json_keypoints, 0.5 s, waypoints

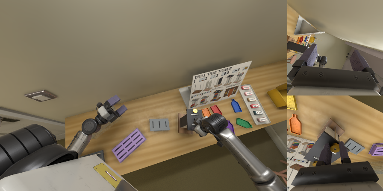R 447 -185 193, 0 0 -100, -98 18 0, 25. L 293 236 317, 96 -26 4, 3 27 96, 94. Base. Camera 208 33 868, 32 22 -92, 56 -83 0
{"right": {"points": [446.4, -185.1, 313.0, 469.1, -189.1, 193.1, 424.7, -181.0, 192.9]}, "left": {"points": [177.3, 266.9, 312.4, 294.9, 251.0, 372.1, 291.1, 220.1, 262.5]}, "base": [0.0, 0.0, 0.000]}

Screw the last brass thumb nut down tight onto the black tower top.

{"right": {"points": [446.4, -185.3, 313.5, 474.4, -183.5, 193.6, 419.4, -186.7, 193.4]}, "left": {"points": [177.5, 266.8, 312.1, 295.1, 250.9, 371.9, 291.3, 219.9, 262.2]}}
